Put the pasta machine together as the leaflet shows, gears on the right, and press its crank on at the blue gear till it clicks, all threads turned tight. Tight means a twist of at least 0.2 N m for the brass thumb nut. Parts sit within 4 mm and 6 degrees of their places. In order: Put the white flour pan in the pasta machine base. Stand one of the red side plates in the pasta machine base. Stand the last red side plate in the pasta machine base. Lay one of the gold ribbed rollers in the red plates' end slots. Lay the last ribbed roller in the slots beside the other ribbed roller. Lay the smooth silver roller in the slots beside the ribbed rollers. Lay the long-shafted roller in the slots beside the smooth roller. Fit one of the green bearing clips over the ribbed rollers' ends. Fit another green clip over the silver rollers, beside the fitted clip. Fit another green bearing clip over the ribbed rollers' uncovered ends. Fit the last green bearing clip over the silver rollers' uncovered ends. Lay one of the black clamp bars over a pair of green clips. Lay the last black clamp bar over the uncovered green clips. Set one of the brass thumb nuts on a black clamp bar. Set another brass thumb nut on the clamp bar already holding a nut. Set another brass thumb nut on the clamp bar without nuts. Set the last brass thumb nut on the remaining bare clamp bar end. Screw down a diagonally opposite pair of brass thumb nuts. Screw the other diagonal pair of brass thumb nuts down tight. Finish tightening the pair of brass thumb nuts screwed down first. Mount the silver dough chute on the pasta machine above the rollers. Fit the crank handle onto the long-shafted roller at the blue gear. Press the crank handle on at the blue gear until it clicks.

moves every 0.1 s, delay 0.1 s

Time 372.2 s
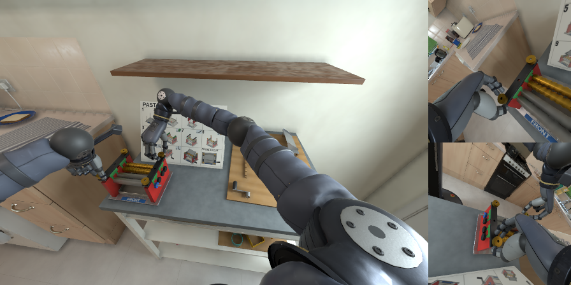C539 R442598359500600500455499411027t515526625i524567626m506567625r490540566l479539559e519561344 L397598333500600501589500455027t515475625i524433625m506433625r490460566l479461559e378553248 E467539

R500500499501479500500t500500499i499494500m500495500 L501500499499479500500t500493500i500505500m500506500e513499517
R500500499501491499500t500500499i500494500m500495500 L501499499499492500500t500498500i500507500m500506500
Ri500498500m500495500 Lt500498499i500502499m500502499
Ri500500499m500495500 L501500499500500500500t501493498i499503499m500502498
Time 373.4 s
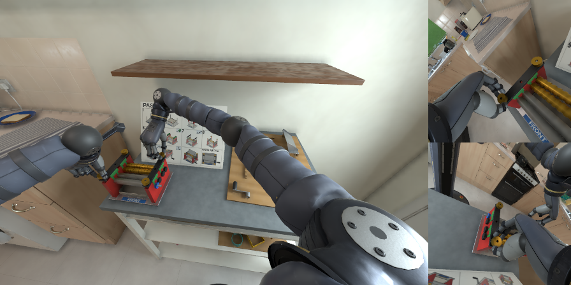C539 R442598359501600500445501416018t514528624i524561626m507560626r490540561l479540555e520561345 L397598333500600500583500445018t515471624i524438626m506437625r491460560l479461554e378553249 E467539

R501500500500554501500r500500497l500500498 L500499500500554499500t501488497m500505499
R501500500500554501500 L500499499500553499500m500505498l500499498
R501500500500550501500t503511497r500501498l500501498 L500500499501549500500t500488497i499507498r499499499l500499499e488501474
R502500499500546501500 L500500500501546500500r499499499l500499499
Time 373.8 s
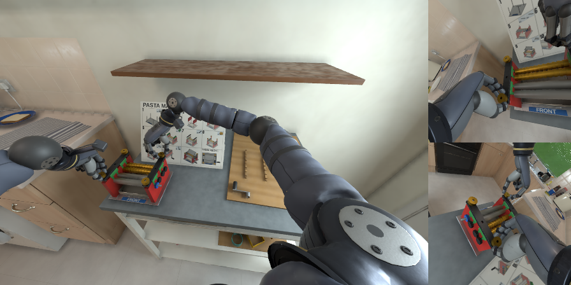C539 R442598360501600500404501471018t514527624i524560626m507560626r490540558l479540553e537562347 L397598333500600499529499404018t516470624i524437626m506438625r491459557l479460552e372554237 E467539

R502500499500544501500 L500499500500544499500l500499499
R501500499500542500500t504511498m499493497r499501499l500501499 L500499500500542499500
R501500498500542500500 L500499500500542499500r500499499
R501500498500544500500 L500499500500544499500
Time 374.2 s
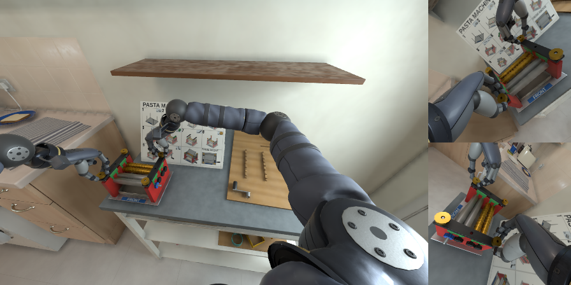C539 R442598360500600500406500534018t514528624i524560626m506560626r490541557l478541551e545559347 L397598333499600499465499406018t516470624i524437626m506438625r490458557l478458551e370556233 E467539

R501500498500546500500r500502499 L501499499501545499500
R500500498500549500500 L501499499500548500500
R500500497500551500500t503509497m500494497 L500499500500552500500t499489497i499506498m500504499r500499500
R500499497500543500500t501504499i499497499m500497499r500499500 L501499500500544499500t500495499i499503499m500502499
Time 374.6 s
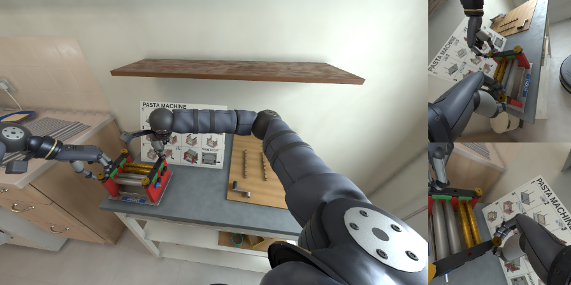C539 R443598360500600499451500587018t515528624i524561626m506560625r490543556l478542551e538557347 L397598333500600500413499451018t515470624i524437626m506437625r490458556l478458551e376560244 E467539

R500499497501529499500t500499500i500501500m500501500 L501499499500529500500t500501500i500499500m500500499r500501500
R499499497501511499500t500499500i500502500m500502500 L501499499500510501500t500502500i500498500m500498500r500501500
R499500497500493500500t501498500i500503500m500503500e505497501 L501499499500492501500t500503500i500497500m500497500
R500500498499473500500t501496500i500504500m500503500 L500500499500473501500t500503500i500496500m500496500e480503474
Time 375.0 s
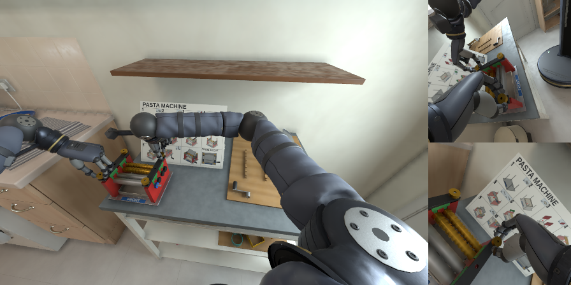C539 R442598359500600500481500598022t514526624i524563626m506562626r490542556l478542551e527558346 L397598333500600500402500481022t516473625i524436626m506436625r490458556l478458551e384559256 E467539

R500500499500456499500i500507499m500506499r500499503l500499501 L499500499500456500500t500503500
R500500499500450500500t500501500i500505499m500506499r500499504l501498505 L500500499500450500500t500501500i500497500r500501502l500501501
R501500499500451501500t500502500i500502499m500504499r500499507l500499504 L500500499500451500500i500499500l501502505e480493463
R501499501500453501500m500501500l500499502e523498500 L501500500501453500500r500501506l501502505
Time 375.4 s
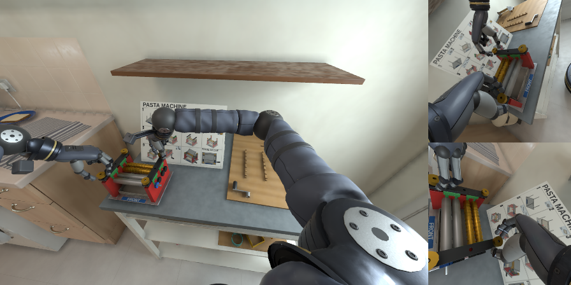C539 R442598359501600500427501568030t515524624i524569625m506569625r490541560l478540554e539558348 L397598333499600499432499427028t516475625i524431626m506432625r490459557l478459552e375560242 E467539

R501500501500455501500m500499500r500500504l500500502 L501500500501455500500i499500500r500501504l501502504
R500499501499457501500r500500502 L501500500501457499500t499500500l500500504e495493488
R500500500499458500500r500500502 L500500500501458499500r500500502
R499500500500457500500l500500502 L499500500500457500500r500500502l500500502
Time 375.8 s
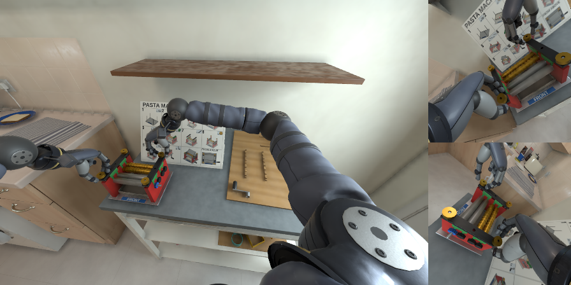C539 R442598359501600500400501508029t515525624i524569625m506569625r490540565l478540557e545558348 L397598333500600500491500400028t515475625i523431626m506432625r490460562l479461558e370555233 E467539

R500500501500455501500 L500499501500454500500r500500502l500500501
R500500500499450501500 L500500501500450500500r500500502
R500500500500447500500l501500501 L500500501499447500500r500500502
R499500500500445500500e442487491 L500500500499445500500r500500502
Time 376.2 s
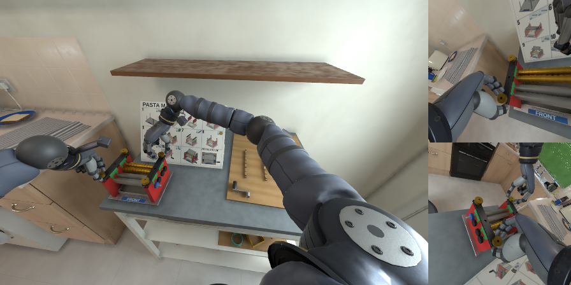C539 R442598359500600500419500441029t515525624i524569625m506569625r490540566l478540558e534562347 L397598333501600500558500419029t515475625i523431626m506432625r490460565l478461559e372553239 E467539

R499500500500449500500t500505500i500496500m500496500l501499501 L500500500499449501500t500493500i500506500m500504501
R500499500501460500500 L501500499499460501500
R501500499501473499500t500505500i500496500m500496500 L501499499499472501500t500494500i500506500m500505500e516499522
R501499499501487499500t500499500i500496500m500496500 L501499500499486500500t501500499i500506499m500506499
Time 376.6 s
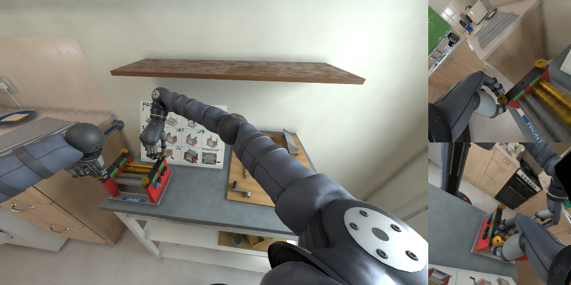C539 R442598359499600499473499404023t515528625i524565625m506565625r490540566l479539560e512558342 L397598333500600501596500472021t514471625i524436626m506436626r490460566l478461559e382553254 E467539

R500500500501496499500i500496500m500496500 L500500500499496500500i500501499m500506499
Ri500496500m500496500 Lt502492498i500503499m500502499
R500500500t500503499i499500500m500501500 Lt502486497i499504499m500502498r500500498l501500499
R501500500501505500500t500508498i499499499m500499499r500500499l500500499 L501500500500504500500t502482496i499506499m500504498r500500497l501500497
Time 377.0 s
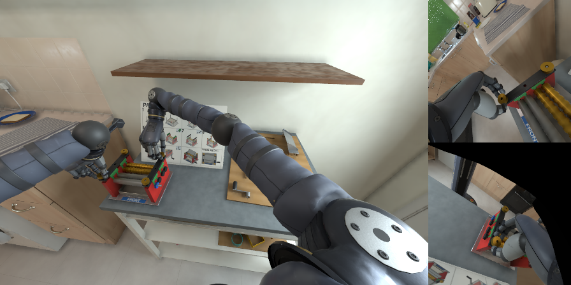C539 R442598359500600499480499402021t515526625i524562626m506561625r490540566l479539560e507557340 L397598333500600500598500480019t514472625i524438625m506438626r490460566l478461559e384553257 E467539

R500500501500515500500t501512497i499497498m500497498r500500497l500500497 L500500500500515500500t502485496i499507498r500500497
R500500500500528500500t501513497i499495498m500495498 L500500500500528500500m499506498r500500497l501500497
R500500500500541500500i499494499r500500497l501500497e551507516 L500500500500541499500r500500497e478498470
R500499500500550500500t502507498i499496499m500498499r500500497 L500500500500550499500r500500497l500500498
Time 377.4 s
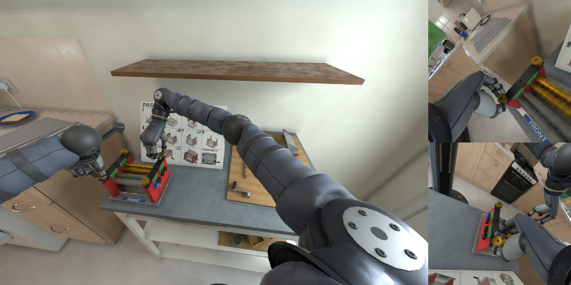C539 R442599359500600500451501413018t514529624i524562625m506561624r490540563l479539557e515559343 L397598333500600500588500452017t514470624i524437626m506438625r490460562l479461556e380553252 E467539

R500499500500553500500t502508498m500497499r500500497l501501498 L500500500500553500500
R500500500500552501500t502509498i499495499r500500497l500500498 L500500500500552500500r500500497l500499498e484504468
R500499499500548501500t502511498m500496499r500500497l500500498 L500500500501548499500e488498476
R501499499500544501500i499494499l500500498 L500500500501545499500
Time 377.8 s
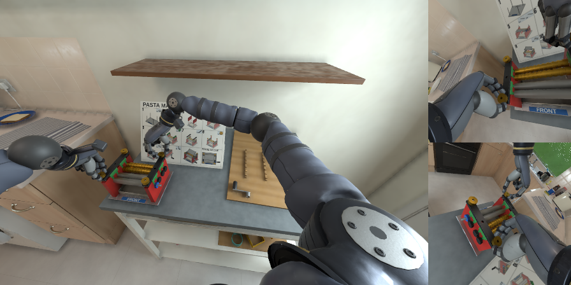C539 R442598360501600500404501472019t514529624i524562625m506562625r490540560l479539554e538559348 L397598333500600499529499404017t514470624i524437626m506438625r491460559l479460553e372553237 E467539

R500500499500543501500t503511497r500501498l500501498 L500500500500543499500r499499498l500499498
R500500499500543500500i499494498m500495498e506494500 L500500500500543500500
R500500499500543500500t505511497l500501499e495508500 L501500500501543500500
R500500499500545500500t505510498r499501499l500501499e486517499 L501500499501545500500r500498499l500499500
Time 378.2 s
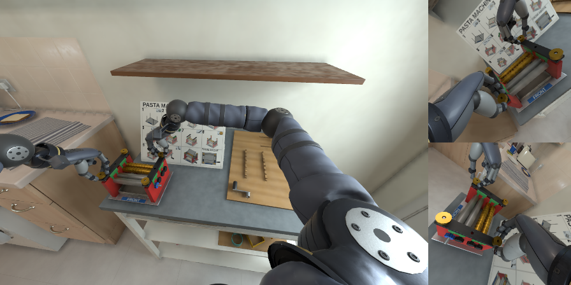C539 R443598359500600500406500535018t513530624i524562625m506562625r491541557l479540552e546556348 L397598333500600499465499406017t514470624i524437626m506439625r490459557l478459551e370555234 E467539

R500500499500547500500 L501500499500547500500e514513529
R500500499500550499500 L501500499500550500500
R500499499500550499500t503508498i499495498m500496498r500501499e460496498 L501499499500550500500t500490498i499506499m500503499
R499499499500540499500t500502499i500498499m500498499r500501500 L501499499500539500500t500496500i500502500m500501500
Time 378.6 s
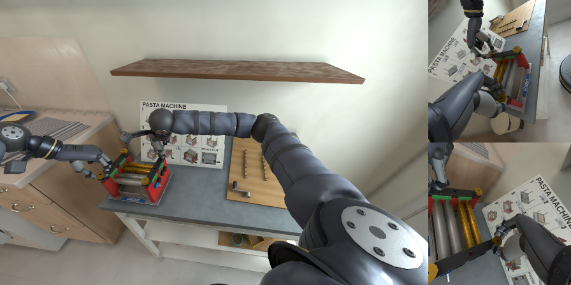C539 R443598359499600499452500588018t515530624i524563625m506562625r490541557l478541551e537560347 L397598333500600500412500452017t514470624i524437626m506439625r490458556l478458551e376560244 E467539

R499499499501524499500t500499500i500501500m500501500r500499500 L501499499500524500500t500501500i500499500m500499500r500501500
R500499499501505499500t500498500i500502500m500502500 L500500499499505501500t500501500i500497500m500497500
R500500499500487499500t501497500i500503500m500503500 L500500499499487501500t500502500i500496500m500496500
R500500499500468499500t500497500i500503500m500503500 L500500499500468501500t500503499i500495500m500495500e478503468
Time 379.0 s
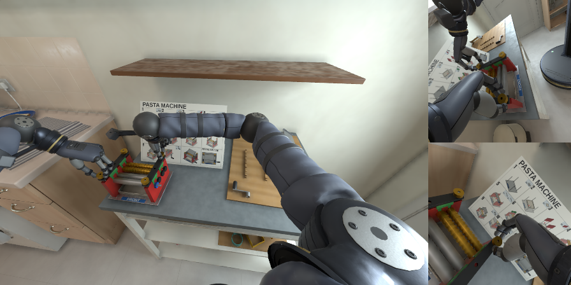C539 R442598359499600500474500597022t514527624i524564625m506565625r490541556l478541551e529559346 L397598333500600500403500475022t514473625i524435626m506436625r490459556l478458551e383559255 E467539

R500500500500455499500t500498500 L500500499500454501500t501503499m500496500r500501504l500502503
R501499500500451500500i500502500m500502500r500500502l500499501e532501501 L500500498500450500500l500501503
R502500500500452500500t501500500r500498503l500499503e527499500 L500500499501452500500t501500500m501499500r500501506l500501504
R501500501500454500500r500500505e518498500 L500500500501454500500i500500499
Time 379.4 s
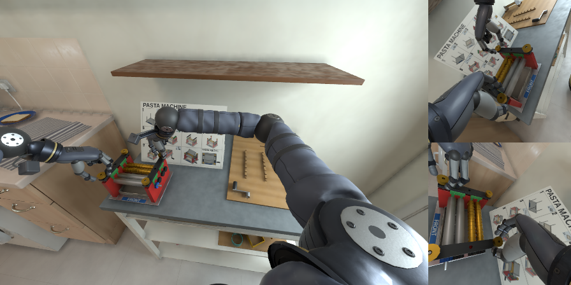C539 R442599359500600500421501562028t514525624i524567625m506568625r490540558l478541552e541561348 L397599333499600499439499421029t515476624i524431626m506432625r490460560l478459554e373561240 E467539

R500501502500456501500r500500504l501499506 L501500500501456499500r500500504
R500500502500457501500r500500503 L500500501501457499500r500499503l500500502
R501500501500456500500r500500502l500500503 L500499501500456500500r500500502
R500500500499455500500r500500502l500500502 L500500500500455500500
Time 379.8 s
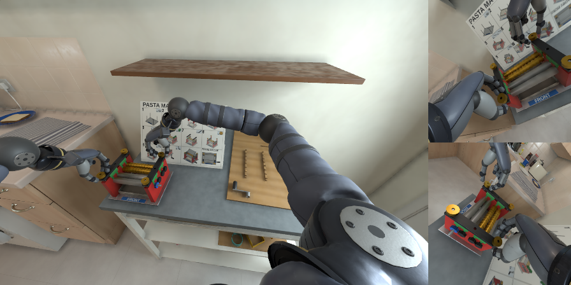C539 R443598359500600500400500500028t515525624i524568625m506568625r490540563l479539558e544561347 L397598333500600500500500400029t515475624i524431625m507432625r490460565l478460557e370555233 E467539

R499500500499452500500r500500502 L500500500500452500500r500500501l501501502
R500500501500449500500r500500502 L500500500500449500500l501501502
R500500500500447500500r500500502e448490494 L500500501499447500500
R500500500500447500500t500502500i500498500m500498500 L500500501499446501500t500498500i499501500m500503500
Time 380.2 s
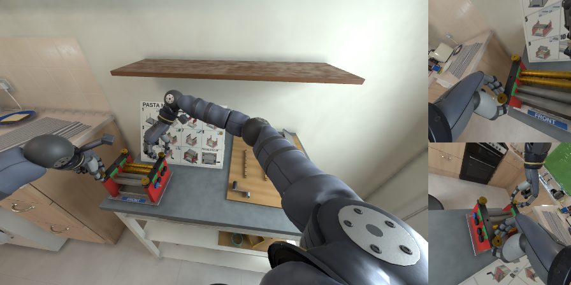C539 R443598359500600500426500433028t515525624i524568625m506568625r490540565l478539559e531563346 L397598333501600501567500425029t515475624i524431625m507432625r490460566l479461559e373553241 E467539

R500499500500455500500t500505500i500496500m500495500 L501499500499454501500t500495500i499504500m500505500
R500500500501466500500i500496500 L501500499499466501500m500505500e519499527
R500499500501480499500t500499500i500495500m500495500 L500500499499480500500t500501500i500504500m500506500
R500499499501492499500i500495500m500495500 L500499499499492500500t500501500i500504501m500501500
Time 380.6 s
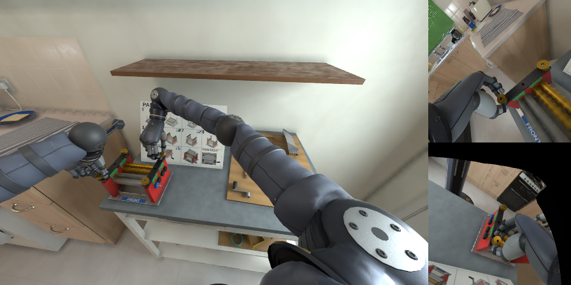C539 R442599359499600499477499403021t515528625i524564625m506564625r490540566l478539559e510558341 L397598333500600501597500476022t515472625i523435625m507436626r490460566l479461559e383553255 E467539

Ri500495500m500499500 Li500504500
Rt500501500i499499500m500499500 Li500505500
Rt500507499i499499499m500498499r500501499 Lt500497499i500502499m500503499
Rt500510498i499497499m500496498r500500497l500500498 Lt500492498i500504498m499505498r500500498l500500499
Rt500508498l501500497 Lt500494499i499503499r500500497l500500497
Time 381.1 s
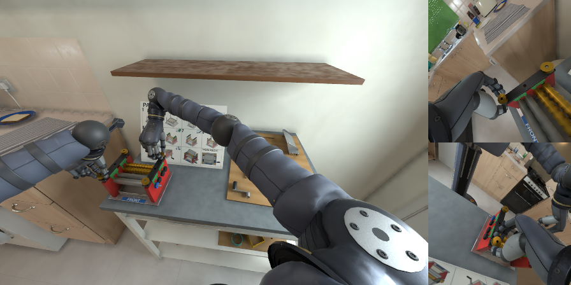C539 R442598359500600500480500402021t516526625i524561626m506562626r490540566l478539559e507557340 L397598333500600500598500480021t515473624i524438626m507437626r490460566l479461559e384553256 E467539

R501500501t500508498r500500497 Lt500494499i499504499r500500497
Ri499496498m500496498r500500497l501501498 Lt501493499r500500497l501499497
Ri499495498m499495498r500500497l501500498 Lt501492498m500505498r500500497
Rr500500497l500500498 Lr500500497l501499498
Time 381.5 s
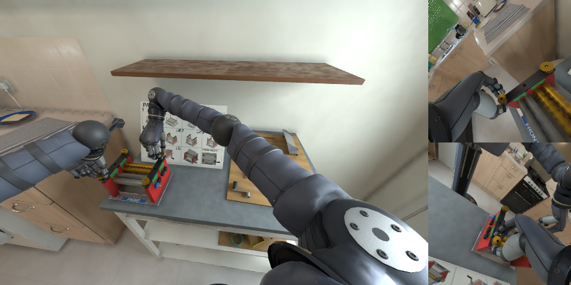C539 R443599359500600500480500402019t516528624i524562626m507562625r490540562l479540556e507557340 L397598333500600500598500480019t515472624i524438625m506438625r490460563l479460556e384553257 E467539

Rt500508498r500500497l500500498 Lt500493498r500500497l500500498
R500499500500505500500t500510498i499494499m500494498l500500498 L501500500500504500500
R500499500500515500500r500501498l500501498 L500500500500515500500i499505498r500499498l500500498
R500500501500528500500i499494498e536507513 L500500500500528500500
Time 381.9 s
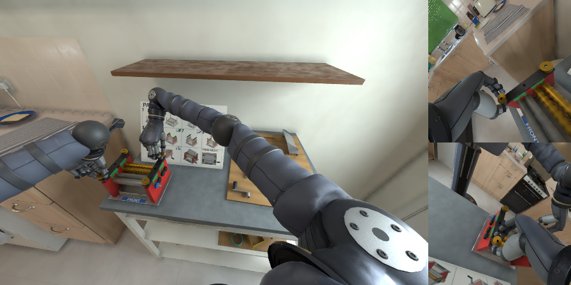C539 R443599359500600500477500403019t515528624i524562625m506562625r490540559l479540553e508558340 L397598333500600500597500478019t515471624i524438625m506438625r490460559l479460553e384553256 E467539

R501500501500542500500r500501499l500501499 L500500499500542500500r499499498l500499499e478500469
R501500500500551500500 L501500499500551499500t500491498l500499499
R501500500500554501500i499493498r499501499l500501499 L501500499500554499500t499490498i499506499m500506498r500499499e478502461
R501500500500552501500 L501500499501552499500r500499499
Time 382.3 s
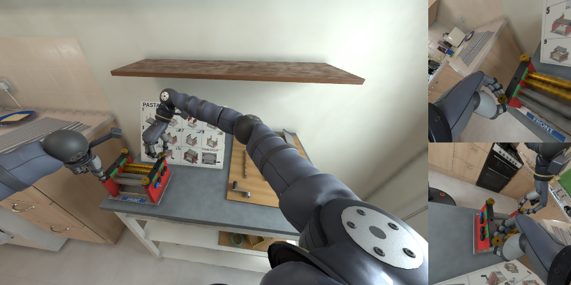C539 R443598360501600500428501431018t514529624i524561625m506562625r490541557l478541552e527561346 L397598333500600499569499428019t516471624i523438625m506438625r490459557l478459552e375553244 E467539

R501500500500548501500e536491503 L500500499501548500500i499507498r500499499e488500476
R500500500500545501500t503509497m500493497r500502499 L500500499501545500500r500499499
R501500500500543500500 L500500499500543499500
R501500499500542500500e505500500 L500500499500542499500
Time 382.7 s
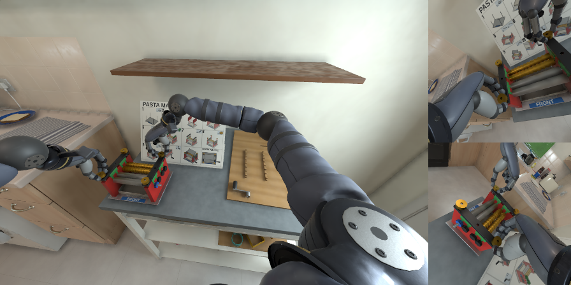C539 R442598360500600500400500496018t514529624i524561625m506562625r490542556l478542551e544558348 L397597333499600500503500400018t515471624i523438625m506437626r490458556l478459551e370553233 E467539

R501500499500542500500e497508499 L500500499500542499500
R501499499500544500500 L500500499500544499500
R500500499501545500500 L500500500500545499500e513513525
R500500499501548499500e470497500 L499500499500548499500
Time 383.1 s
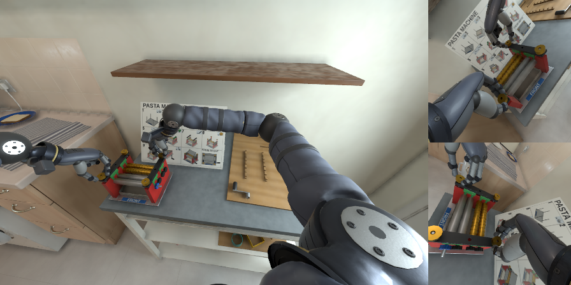C539 R443600359500600499418500557018t515529624i524561625m506562625r490543556l478542551e544560347 L397599333499600500443499418018t515471624i523438625m506438625r490457556l478459551e372558237 E467539

R500499499500551499500t502508498i498495498m500495498 L499500499500551500500t499491498i500505499m500505498
R500499499500542499500t501503499i499498499m500498499 L500500500500542500500t500496499i500502499m500502499
R500499498501528499500t500499500i500501500m500501500 L500499499500527500500t500501500i499500500m500499500
R500499498501509499500t500499500i501502500m500502500 L500500499500508500500t500502500i499498500m500498500
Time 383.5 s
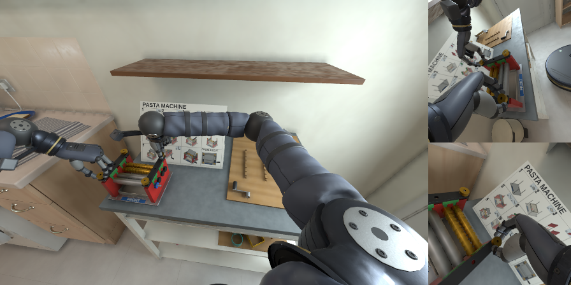C539 R443598360499600499472500596019t515528624i524561625m506562625r490543556l478542551e530558347 L397598333500600500404500473019t515471624i524438625m506437626r490457556l478459551e382559253 E467539

R500500499500490499500t500497500i500503500m500503500 L500500500500491500500t500503500i500497500m500497500
R500500499500471499500t500497500i500503500e523499503 L500501500500471501500t499503500i500496500m500496500
R500500499500456500500t500499500m500502500 L500500500500455501500
R501500499500450500500i500504500m500503500r500499502l500499501 L500500499500450500500t500501500i500498500m500498500r500501502l500501502
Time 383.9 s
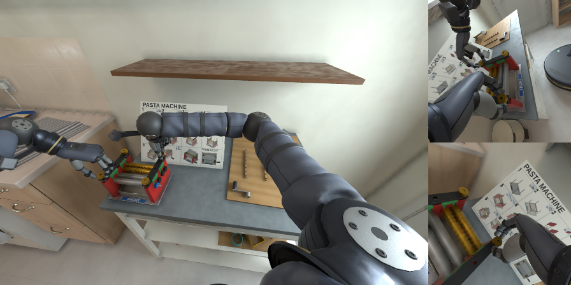C539 R442599359500600500462500593025t515525624i524564625m506565625r490543556l478542551e532559347 L397599333500600500407500462025t516475625i523434625m506434626r490457556l478459551e380560250 E467539

R501500500500451500500r500498506l500499503e530500501 L501500499500451499500r500500503e481493463
R501500501500453501500r500499504l500499503e522497500 L501500500501453500500t500499500r500501503l500502505
R501499501499455501500t500500501i499501500r500497504l501498505 L501499500501455500500i500499500r500502506l500501503
R500499501499456501500r500498504l501499503e504503499 L501499500501456499500e496494491
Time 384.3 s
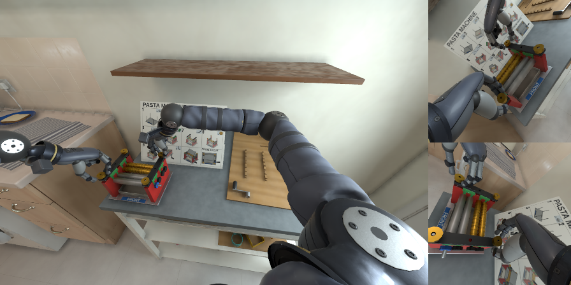C539 R443599359501600500410501544028t515525624i524568625m506568625r490541560l478541554e544558348 L397598333499600499456499410028t515475625i523432625m506432626r490458559l478460554e371557235 E467539

R499500501500456501500l500500503 L500500500500456500500r500501505l501500502
R499500500500455500500l500500502 L500500500500455500500r500500502
R500501500500452500500r500500502 L500500500500452500500r500500502
R500500501500449500500r500501502l501500501 L500500501500449500500l500500502
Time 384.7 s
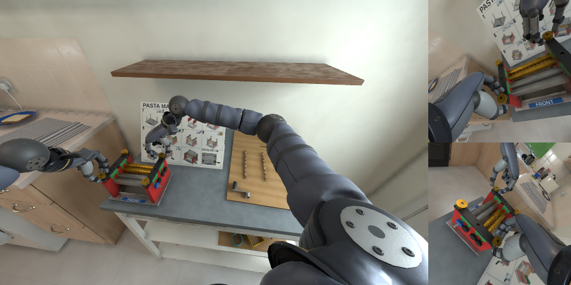C539 R443599360501600500402501479028t515525625i523569625m506568625r490539564l478540558e541561347 L397599333500600500521500402028t515475625i523432625m506432626r490460565l479461557e371555235 E467539

R500500500500447500500l501500501 L500500501500447500500e518495537
R500500500500446500500t500502500m500499500e442488490 L500500500499446500500t500499500i500501500m500502500
R500499500500452500500t500506500i500496500m500495500 L500499499499452501500t500494500i500505500m500506500
R499498500500463500500 L500499500499462501500
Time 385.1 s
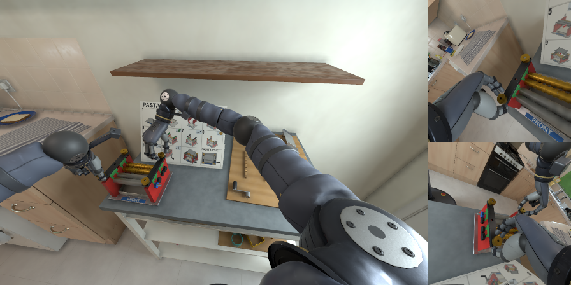C539 R443599360500600500445500416028t515526625i523569625m506568625r490540566l479539559e520560345 L397598333501600501584500445027t515474625i523432625m506432626r490460566l479461559e378553248 E467539

R500500499501477499500t500506500i500496500m500495500 L501500499499477501500t500498500i500505500m500506500
R500500499501490499500t500501499i500496500m500495500 L501500499499490500500t500500499i500505500m500501500
Ri500496500m500497500 Lt501496499i500501500m500502499
Rt500501499m500500499 Lt501491498i500502499m500504498r500500499l500500499
